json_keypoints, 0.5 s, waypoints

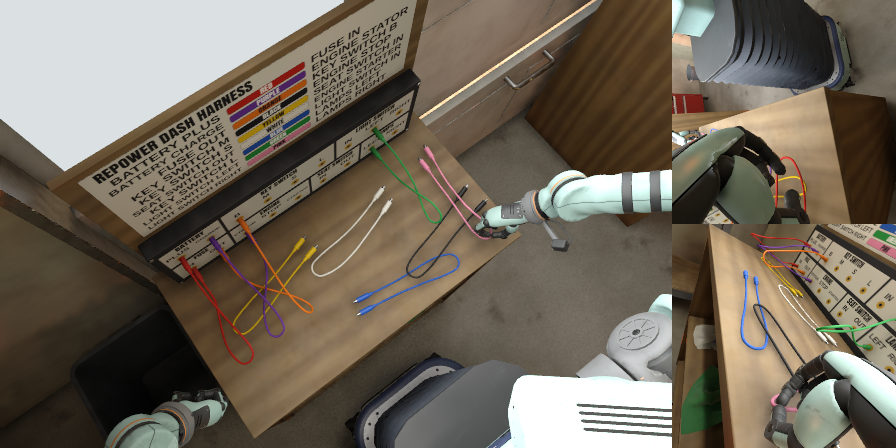R 369 -289 13, -11 14 -98, 74 67 1, 0, tips 15 32 91, 16 44 92, 5 37 54. L 445 343 144, 60 3 -80, 52 74 42, 10, tips 14 -23 90, 14 -56 91, 5 -36 63. Base. Camera 302 155 1075, 25 -18 -95, -59 -81 0
{"right": {"points": [382.6, -304.9, 130.7, 361.8, -295.3, 12.4, 376.5, -281.8, 12.6], "thumb": [14.9, 31.9, 91.2], "index": [16.5, 44.5, 91.8], "middle": [5.3, 37.0, 54.5]}, "left": {"points": [372.8, 339.3, 240.1, 452.9, 354.1, 150.7, 437.0, 331.5, 137.9], "thumb": [14.3, -23.0, 90.3], "index": [14.4, -55.6, 91.2], "middle": [5.3, -36.4, 62.7]}, "base": [0.0, 0.0, 0.000]}

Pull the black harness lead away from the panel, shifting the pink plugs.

{"right": {"points": [382.4, -305.0, 126.2, 361.1, -295.8, 8.1, 376.3, -281.9, 8.2], "thumb": [15.5, 36.2, 88.9], "index": [16.8, 41.5, 90.5], "middle": [5.3, 36.9, 54.7]}, "left": {"points": [372.7, 339.4, 239.8, 452.9, 354.1, 150.5, 437.0, 331.5, 137.7], "thumb": [14.1, -23.3, 90.1], "index": [13.9, -55.6, 91.2], "middle": [5.0, -36.6, 62.6]}, "base": [0.1, 0.0, 0.000]}
